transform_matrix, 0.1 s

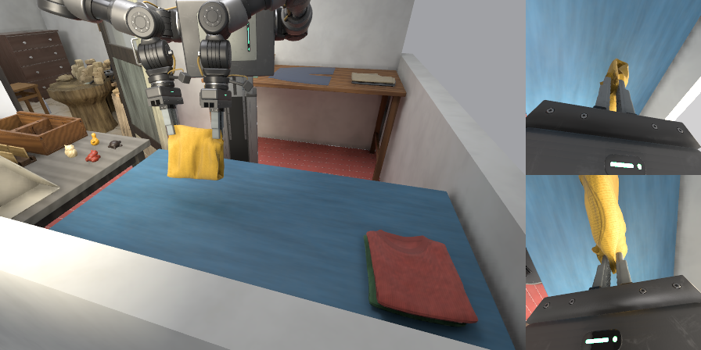R 532 -152 213, 34 13 -93, 92 -25 31, 11. L 569 -18 214, 30 -5 -95, 92 -26 30, 11. Base. Camera 1277 84 527, -84 3 -54, 4 100 -1
right matrix: 0.195 0.918 0.345 0.532 0.959 -0.252 0.130 -0.152 0.206 0.306 -0.930 0.213; gripper: 0.011
left matrix: 0.259 0.918 0.301 0.569 0.965 -0.256 -0.050 -0.018 0.031 0.304 -0.952 0.214; gripper: 0.011
base: 0.000 0.000 0.000

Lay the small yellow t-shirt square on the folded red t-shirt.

right matrix: 0.207 0.913 0.352 0.532 0.956 -0.265 0.124 -0.153 0.207 0.311 -0.928 0.214; gripper: 0.006
left matrix: 0.263 0.916 0.305 0.570 0.964 -0.260 -0.051 -0.019 0.032 0.307 -0.951 0.214; gripper: 0.006
